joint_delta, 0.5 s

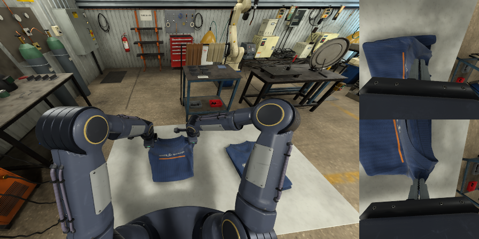R joints 1 39 20 103 -58 42 -35, 521 -122 986, 29 0 -96, 96 0 29, 3. L joints -31 40 -23 102 -18 29 116, 521 117 986, 29 0 -96, 96 0 29, 3. Torso joints 587. Base. Camera 56 -9 1607, 73 -7 -68, -10 -99 0

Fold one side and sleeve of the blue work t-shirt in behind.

R480367520638450472603497 L340386392636427455597497 B500500500
